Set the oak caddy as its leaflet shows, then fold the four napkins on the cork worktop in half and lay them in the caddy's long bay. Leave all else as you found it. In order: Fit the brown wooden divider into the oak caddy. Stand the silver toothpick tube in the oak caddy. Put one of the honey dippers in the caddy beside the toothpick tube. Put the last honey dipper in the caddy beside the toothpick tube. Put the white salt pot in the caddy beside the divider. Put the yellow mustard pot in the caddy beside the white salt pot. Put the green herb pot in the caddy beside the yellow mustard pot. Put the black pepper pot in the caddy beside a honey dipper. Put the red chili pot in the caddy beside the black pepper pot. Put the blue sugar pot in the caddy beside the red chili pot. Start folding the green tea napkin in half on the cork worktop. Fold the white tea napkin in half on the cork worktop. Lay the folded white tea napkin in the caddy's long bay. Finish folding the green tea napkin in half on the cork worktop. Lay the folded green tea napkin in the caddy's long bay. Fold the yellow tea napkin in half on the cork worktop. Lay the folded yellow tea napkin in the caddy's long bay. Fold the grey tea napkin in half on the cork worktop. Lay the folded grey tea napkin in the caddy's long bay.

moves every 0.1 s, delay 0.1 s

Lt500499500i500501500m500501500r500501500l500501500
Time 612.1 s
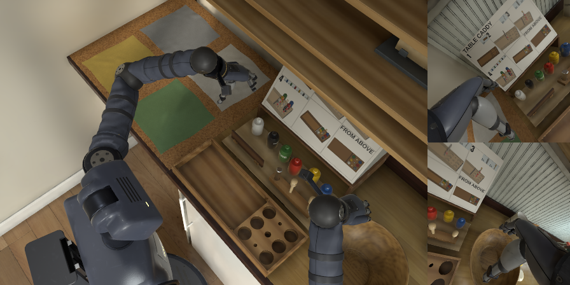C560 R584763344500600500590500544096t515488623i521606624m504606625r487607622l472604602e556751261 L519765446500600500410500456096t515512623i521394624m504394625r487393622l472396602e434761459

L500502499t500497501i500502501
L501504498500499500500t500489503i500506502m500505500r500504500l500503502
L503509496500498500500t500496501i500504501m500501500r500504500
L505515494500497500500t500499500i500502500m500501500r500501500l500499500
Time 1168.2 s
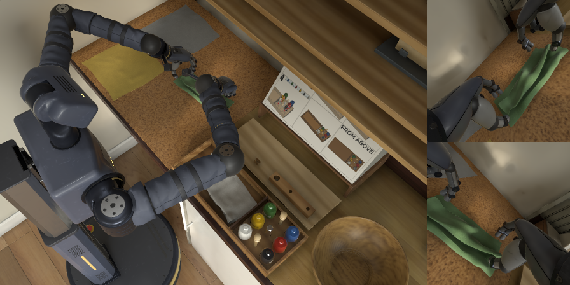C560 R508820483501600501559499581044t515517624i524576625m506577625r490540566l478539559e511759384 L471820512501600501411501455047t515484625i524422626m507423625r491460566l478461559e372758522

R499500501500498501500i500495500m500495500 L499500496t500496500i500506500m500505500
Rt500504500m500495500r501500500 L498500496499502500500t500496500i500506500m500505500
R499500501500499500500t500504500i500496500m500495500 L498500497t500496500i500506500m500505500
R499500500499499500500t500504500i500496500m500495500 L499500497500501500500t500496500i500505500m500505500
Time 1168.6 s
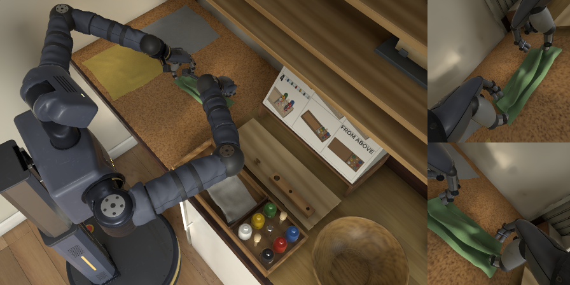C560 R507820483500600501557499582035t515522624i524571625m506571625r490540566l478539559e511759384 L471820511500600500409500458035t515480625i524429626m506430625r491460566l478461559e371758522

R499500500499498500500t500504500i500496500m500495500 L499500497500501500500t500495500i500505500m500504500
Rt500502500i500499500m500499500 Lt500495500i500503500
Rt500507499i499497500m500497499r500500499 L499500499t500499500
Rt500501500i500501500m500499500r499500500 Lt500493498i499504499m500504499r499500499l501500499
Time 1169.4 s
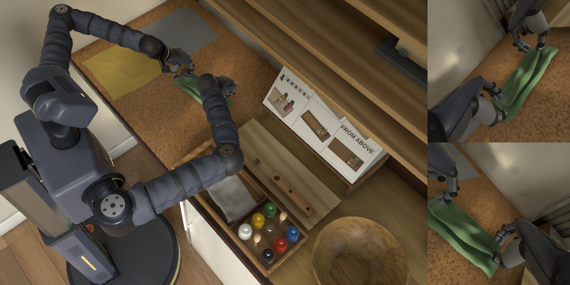C560 R507820483500600500556500583023t515528624i523566625m506566625r490540566l479539559e511759384 L470820510500600500409500459024t515473625i524434625m507434625r490460566l479461559e371759522

R500501500m500501500
R500502500
R500504499500501500500
R500505498t500501500
R500507498499501501500
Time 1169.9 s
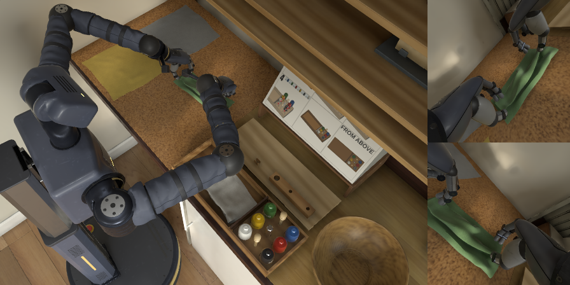C560 R507821483500600500556500583024t515527624i523566625m506566625r490540567l478539560e511760384 L470820510500600500409500459025t515473625i524434625m507433625r490460566l479461560e371759522

R500507498499502501500t500502500m500499500r500500499
R500507498499502501500t500506499i500498500m500497499r500500498l501500499
R500507499t499500500i500499500m500499500r500500499
R500507499t500499500
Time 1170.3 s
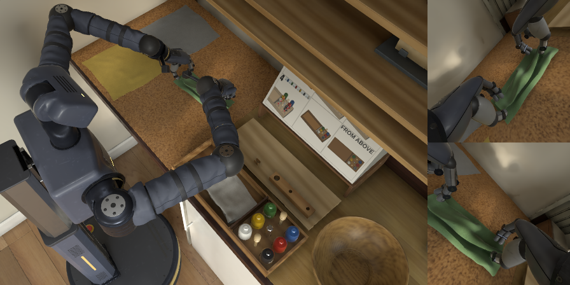C560 R507824482499600499558502581021t515530624i523566625m506565625r490540566l479539560e510761385 L470820510500600500409500459025t515473625i524434625m507433625r490460566l479461560e371759522

R500506499r500500501
R500505499l500500501
R500505500
R500505500
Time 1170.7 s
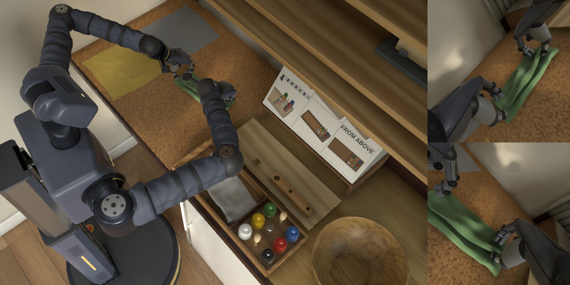C560 R507827482499600498558502581021t515529624i523565625m506565625r490540566l479539560e510763385 L470820510500600500409500459025t515473625i524434625m507433625r490460566l479461560e371759522

R500504500
R500502500
R500501500
Rt500501500i500499500m500498500
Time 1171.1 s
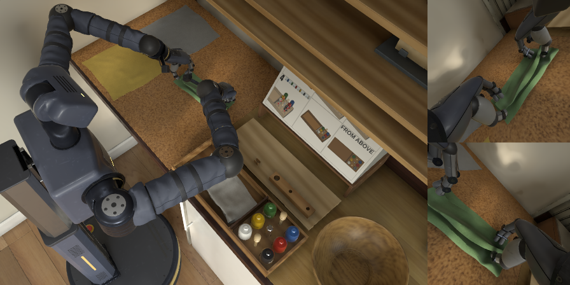C560 R507828482499600498558502581021t515529624i523565625m506565625r490540566l479539560e510763385 L470820510500600500409500459025t515473625i524434625m507433625r490460566l479461560e371759522

Rt500503500l500500499
Rt501509498i500496499m500496499r500501498l500500498
Rt501516495i499493498m500493497r500500497l500500497
Ri499493498
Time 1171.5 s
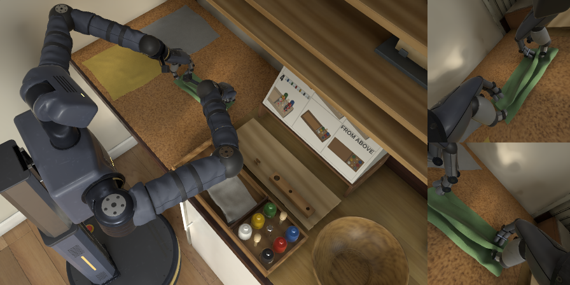C560 R507828482499600498558502581008t516537622i523561624m506560624r490540564l479539558e510763385 L470820510500600500409500459025t515473625i524434625m507433625r490460566l479461560e371759522

R500500500t501512496i499494498m499494498r500500497l501500497
R500500501i500495499r500500497
R501500501t501509497i500495499m500495498r500500497l501501498
R501500501t501510496i499494498m500494498r500500497l500500498
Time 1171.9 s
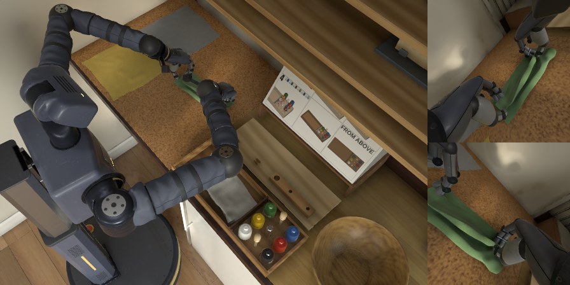C560 R507828482499600498558502581000t516543621i523558624m506557623r491540561l479540555e510763385 L470820510500600500409500459025t515473625i524434625m507433625r490460566l479461560e371759522

R501500502t501511496i499493498m500493498l500500498
R501500502t501512496r500501497l500500498
R501500501t501512495i499492498m499493497l500501498
R501500501t501513494m499492496
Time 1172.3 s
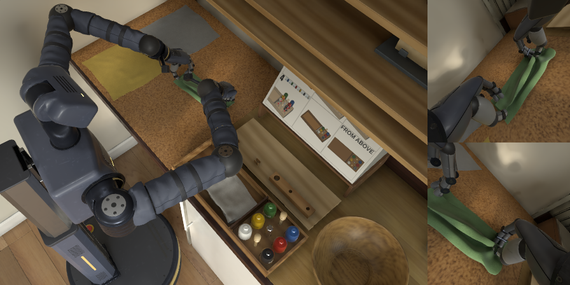C560 R508828483499600498558502581000t517543621i523557624m506557624r491541558l479540552e510764386 L470820510500600500409500459025t515473625i524434625m507433625r490460566l479461560e371759522

R501500502501500499500i499491497m500491496r499501499l500501499
R501500502r499501499l500501499
R501501501t501514495
R501500501r500501499
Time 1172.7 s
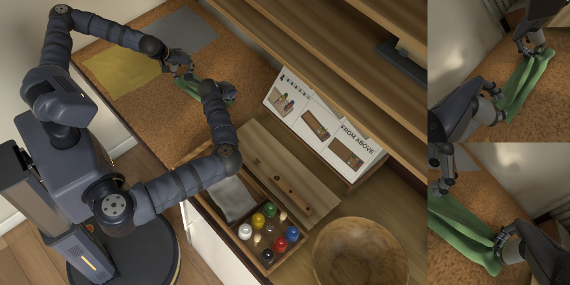C560 R508828484500600499558501581000t517543621i524557624m507557624r490542557l478542551e510764386 L470820510500600500409500459025t515473625i524434625m507433625r490460566l479461560e371759522

R501500501r500502499
Rt500515494i498491497m499490496
hold
Ri498490496
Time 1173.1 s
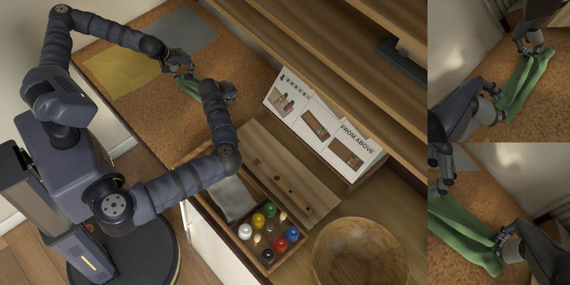C560 R509828484500600499558501581000t517543622i524557625m507557625r490543556l478542551e510764386 L470820510500600500409500459025t515473625i524434625m507433625r490460566l479461560e371759522

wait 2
Rm498490495
hold
R500499500
R500498500
R499495500
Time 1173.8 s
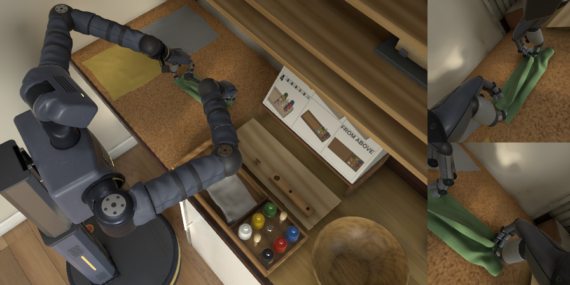C560 R509828484500600499558501581000t517543622i524557625m505557625r490543556l478542551e510764386 L470820510500600500409500459025t515473625i524434625m507433625r490460566l479461560e371759522

R499493500
R499491500
R498491500501500500500
R498490500501500499500
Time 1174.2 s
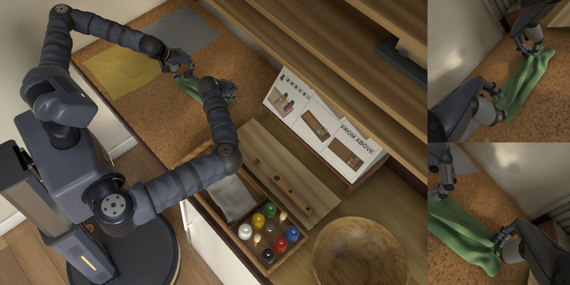C560 R508824484500600500558500581000t517543622i524557625m505557625r490543556l478542551e510762386 L470820510500600500409500459025t515473625i524434625m507433625r490460566l479461560e371759522

R498488500501500499500
R498487500
R497487499501499499500
R496487499
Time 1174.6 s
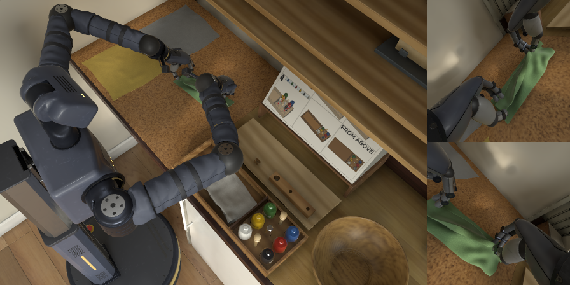C560 R507819484501600501558498582000t517543622i524557625m505557625r490543556l478542551e510759385 L470820510500600500409500459025t515473625i524434625m507433625r490460566l479461560e371759522

R496487499502499499500
R496487499
R497487499501499499500
R497488499501499499500
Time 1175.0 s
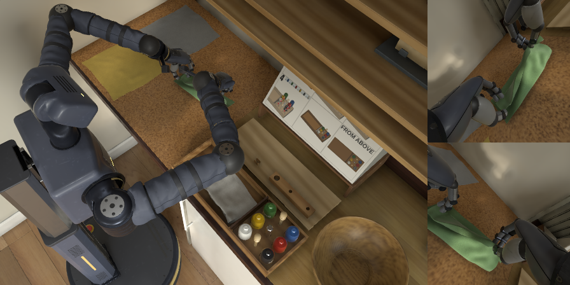C560 R506813484503600503557496582000t517543622i524557625m505557625r490543556l478542551e511756384 L470820510500600500409500459025t515473625i524434625m507433625r490460566l479461560e371759522

R497490500501499500500
R498493500
R499496500
hold
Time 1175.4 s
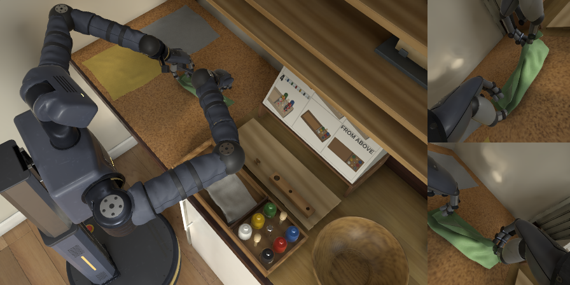C560 R505810484503600504556495583000t517543622i524557625m505557625r490543556l478542551e511755383 L470820510500600500409500459025t515473625i524434625m507433625r490460566l479461560e371759522

hold
L501500500
L501501500t500499500m500501500
L502503500500499500500
L503505501500498500500t500498500i500501500m499500500e505498500
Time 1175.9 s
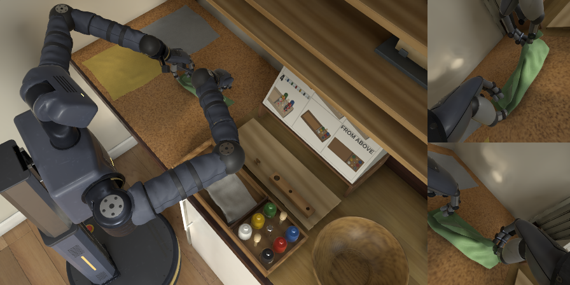C560 R505810484503600504556495583000t517543622i524557625m505557625r490543556l478542551e511754384 L471820510500600500409500459024t515473625i524434625m507433625r490460566l479461560e371759522

L504506502501497500500t500499500m500501500
L504506502501497500500
L503508501500497500500
L503507501i500501500
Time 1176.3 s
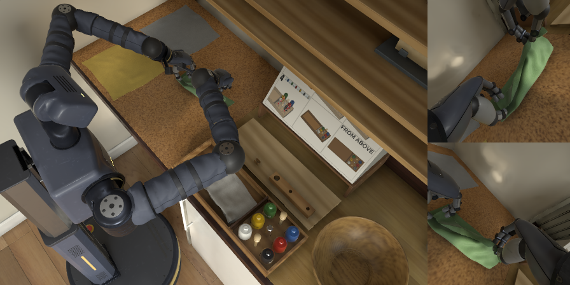C560 R505810484503600504556495583000t517543622i524557625m505557625r490543556l478542551e511754384 L472823511500600500411500455022t516472625i524434625m506435625r490460566l479461560e374759522

L502506500500498500500
L501506500
R500499499 L501506500
L501505500
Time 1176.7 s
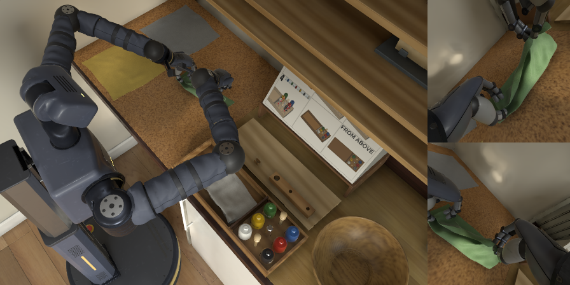C560 R505810484503600504556495583000t517543622i524557625m505557625r490543556l478542551e511754383 L473826511500600500412500453021t516472625i524435625m506435625r490460566l479461560e376760522

L500504500
R500500500 L499504500
L499503500
L500502500
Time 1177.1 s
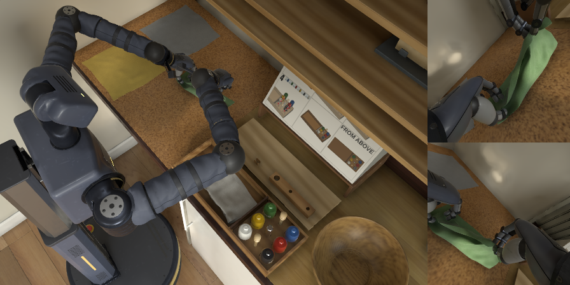C560 R505810484503600504556495583000t517543622i524557625m505557625r490543556l478542551e511754383 L473828511500600500412500453021t516472625i524435625m506435625r490460566l479461560e376761522

hold
Lt500496499i500502500m500501500
Lt500491498i500504499m500503499r500500498l500500498
Lt501485496i499507498m500506498r500500497l501500497
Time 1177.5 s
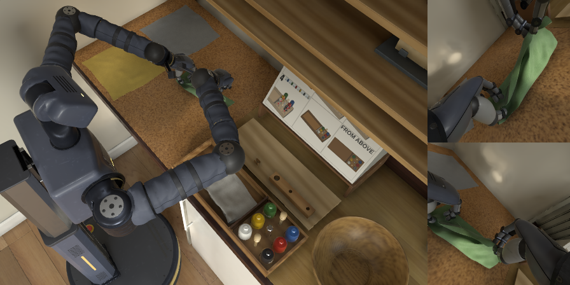C560 R505810484503600504556495583000t517543622i524557625m505557625r490543556l478542551e511754383 L473828511500600500412501453016t516468624i524437625m506436625r490460566l478461559e376761522

hold
Lt501487496i499507498m499507498r500500497l501499497
L501500500t500492497r500500497
L502500501t501490496i499506498m499506498l500500498
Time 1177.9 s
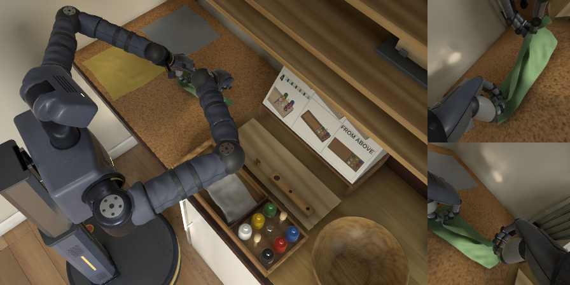C560 R505810484503600504556495583000t517543622i524557625m505557625r490543556l478542551e511754383 L473828511500600500412500453000t517457621i523443624m506442623r490460562l479460556e376761522

Li499506498m500506498r500500497l500500498
L501501501t500490496i499507498l500499498
L502501501t500489496i499508498m500505498r500499497l500499498
L502501501m500505498l500499498
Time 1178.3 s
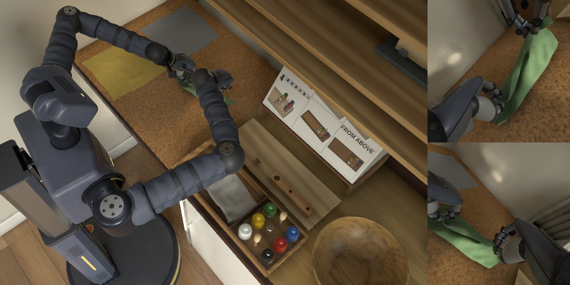C560 R505810484503600504556495583000t517543622i524557625m505557625r490543556l478542551e511754383 L474828511500600500412500453000t517456621i523443624m506444623r490460559l478459553e377761522

L502501502t500488495i499509497m500506498r500499498l500499498
Rt501516493 Lr500499498
L501501501t500487495
L502501501i498509497r500499499
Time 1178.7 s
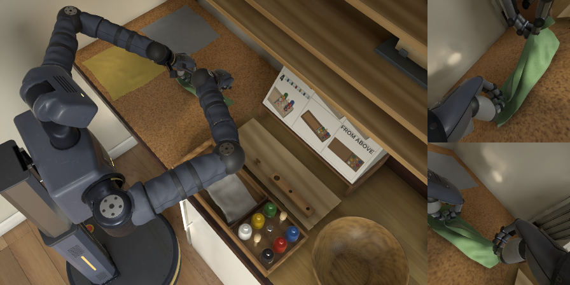C560 R505810484503600504556495583000t517543622i524557625m505557625r490543556l478542551e511754383 L475828512500600500412500453000t517456621i524443624m506445623r490459557l478458551e377761522

Li498510497r500498499
L501501501t500487494m499506497
Lt500486494
hold
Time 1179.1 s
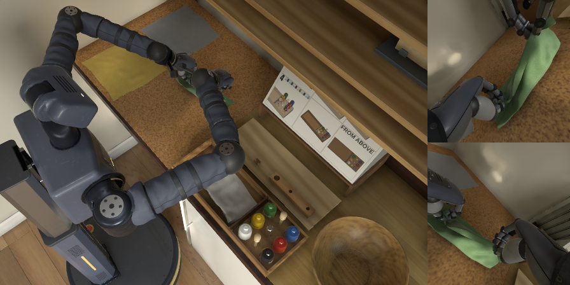C560 R505810484503600504556495583000t517543622i524557625m505556625r490543556l478542551e511754383 L475828512500600500412500453000t517456622i524443625m506446623r490457556l478458551e377761522

Li498511496m500506498
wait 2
L500499500t500485493
R500499499500499499500 L500498500
R501499499 L499495500500500499500
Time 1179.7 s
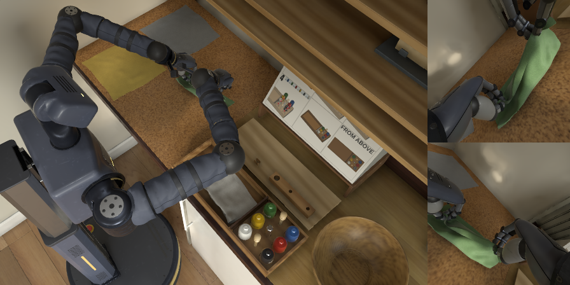C560 R505810484503600504556495583000t517543622i524557625m505557625r490543556l478542551e511754383 L475828512500600500412500453000t517456622i524444625m505447623r490457556l478458551e378761522

R501498499 L499492500501500498500
R501498498 L499489499501500498500
R501497497501499500500 L499487499501500498500
R501496497 L499485499501500498500
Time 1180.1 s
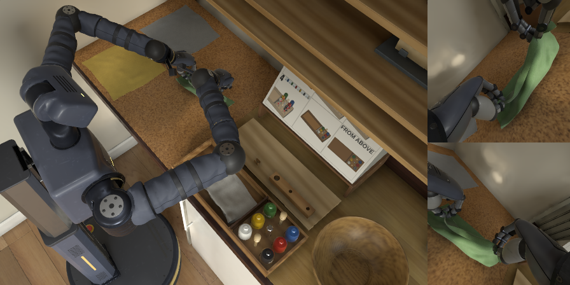C560 R505809483503600505555494584000t517543622i524557625m505557625r490543556l478542551e511754382 L475823512503600502412503453000t517456622i524444625m505447623r490457556l478458551e375760522

R500495497 L498483499501500498500
R499495497500499500500 L497481498501499498500
R499494497501499499500e501498498 L497480498e495491500
R498493497502499499500e502497495 L497479498501499499500e495490500
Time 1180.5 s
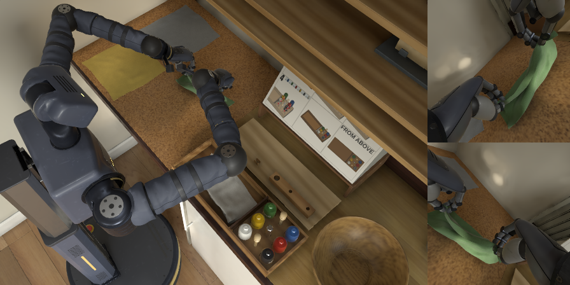C560 R505807482504600505554493584000t517543622i524557625m505557625r490543556l478542551e512753381 L474816511506600503413506452000t517456622i524444625m505447623r490457556l478458551e373757522

R498492496 L496478497501500499500
R497490495502499499500 L495479496501500498500
R495489494 L494479496501499498500
R494487493502499499500 L493480495501499498500
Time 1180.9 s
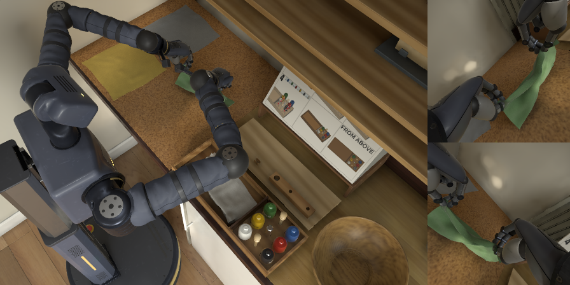C560 R504803480505600508552490585000t517543622i524557625m505557625r490543556l478542551e513751378 L472806510508600505413510451000t517456622i524444625m505447623r490457556l478458551e370755522

R493487492503499498500 L493482494501500498500
R491491491 L492488492501500498500
R489497491501499499500 L490495491501500498500
R489504491 L490502491
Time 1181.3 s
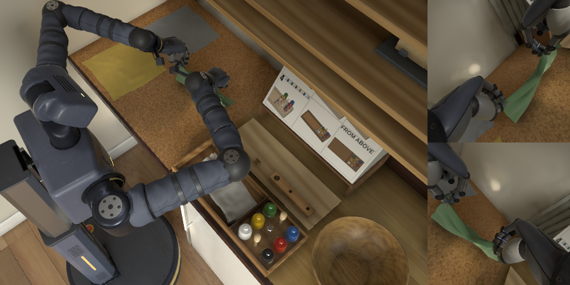C560 R501799477507599511551487585000t517543622i524557625m505557625r490543556l478542551e514749375 L469801507511599506414513451000t517456622i524444625m505447623r490457556l478458551e367754521

R489510490 L489508491
R488514489 L489513491
R488515489 L489514490
R488516490 L489514490
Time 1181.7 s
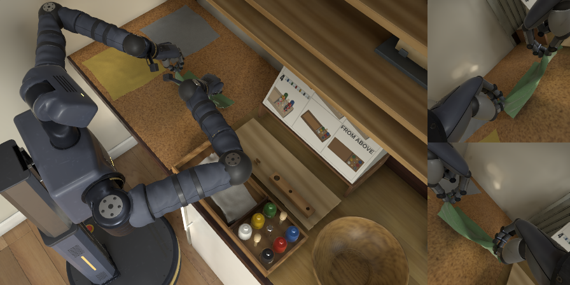C560 R496804473507599512551486585000t517543622i524557625m505557625r490543556l478542551e515750373 L465805504512599507414514451000t517456622i524444625m505447623r490457556l478458551e363756521

R489516490 L490514491500500501500
R490515491499500501500 L491514491
R491515491 L491514491499500501500
R491515491498500501500 L491514492499500502500
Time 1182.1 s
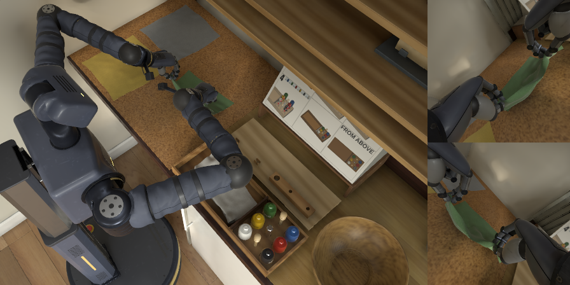C560 R491810469507599511551487585000t517543622i524557625m505557625r490543556l478542551e516753372 L460811500511599506414513451000t517456622i524444625m505447623r490457556l478458551e361758521

R490514492498500501500 L492513492e498501500
R491512493498500501500 L493511493499500502500e500499500
R492511493498500501500 L493510494499500502500
R493508493498500501500 L494509494499500502500
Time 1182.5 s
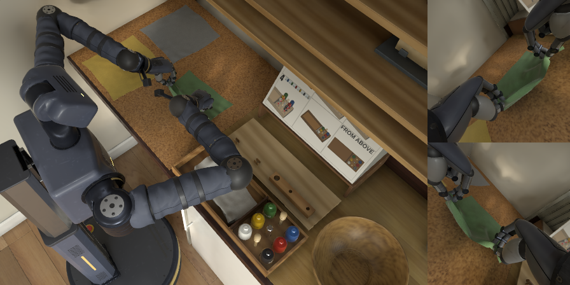C560 R487817465505600508551491585000t517543622i524557625m505557625r490543556l478542551e516757373 L457817496508600505413509451000t517456622i524444625m505447623r490457556l478458551e360759520

R494506494498500501500 L495507495499500502500
R496505496 L496504496
R498503498499500501500 L498503498499500501500
R499501499 L499502499
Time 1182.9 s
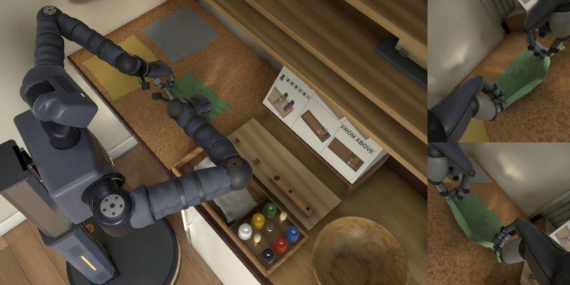C560 R485819463504600506551493585000t517543622i524557625m505557625r490543556l478542551e516758373 L455819494506600504413507451000t517456622i524444625m505447623r490457556l478458551e360759520

hold
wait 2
R500497499 L500496500
R499494499 L499493500
R499488499 L498487499
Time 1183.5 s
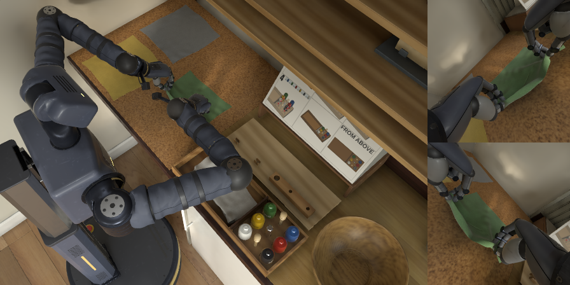C560 R485818463504600506551493586000t517543622i524557625m505557625r490543556l478542551e516757373 L455819494506600503413506451000t517456622i524444625m505447623r490457556l478458551e360759520

R498483499500501500500 L498482498500501500500
R498478498 L498477498
R498475498499501500500 L497475498500501501500
R498474498499502501500 L497474498
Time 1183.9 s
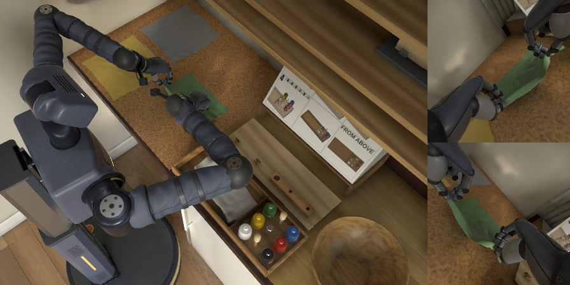C560 R484812462504600506552493585000t517543622i524557625m505557625r490543556l478542551e516754372 L454812494506600503413507452000t517456622i524444625m505447623r490457556l478458551e358757520

R497474497 L497474498499501501500
R496474496499501501500 L496474497499501502500
R495474496498500501500 L495474496
R494475496498500501500 L495474495499500502500e500488499
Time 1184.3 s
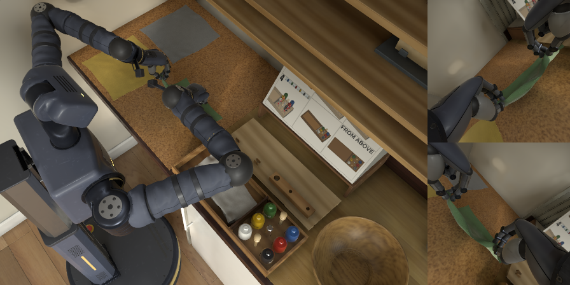C560 R483801461503600504554495584000t517543622i524557625m505557625r490543556l478542551e515747371 L452801493504600502412505453000t517456622i524444625m505447623r490457556l478458551e357754520

R494475495498500501500 L494475495499500502500
R493475495498500501500 L494475494499500502500
R494476495498500501500 L494477494499500502500
R494479495 L495479495
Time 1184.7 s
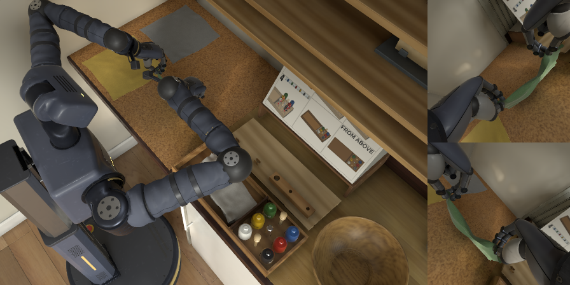C560 R480790459501600502554498584000t517543622i524557625m505557625r490543556l478542551e514740371 L450790491502600501412502453000t517456622i524444625m505447623r490457556l478458551e357750519

R495482496499500501500 L496481496499500501500
R497486497 L497486497
R498491498 L498491499
R500496500 L500496500
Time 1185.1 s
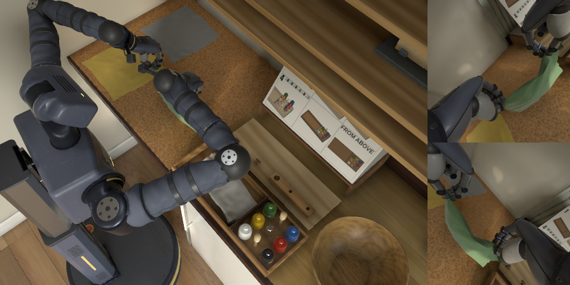C560 R478782457500600500554500584000t517543622i524557625m505557625r490543556l478542551e513736370 L448782489500600500412500453000t517456622i524444625m505447623r490457556l478458551e357748519

R502500501 L501500501
R503504503 L504504503501500500500
R505508504501500499500 L506508505501500499500
R507512506502500498500 L508512506501500498500
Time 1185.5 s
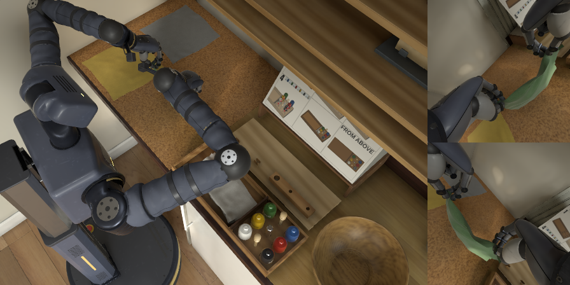C560 R479782458500600500554500584000t517543622i524557625m505557625r490543556l478542551e513736370 L448781489500600500412500453000t517456622i524444625m505447623r490457556l478458551e358748519

R509514507503500499500 L509514507501500498500
R509515507503500499500 L509515508501500498500
R510515508502500498500 L510515509501500497500
R511516508502500498500 L511516510502500497500
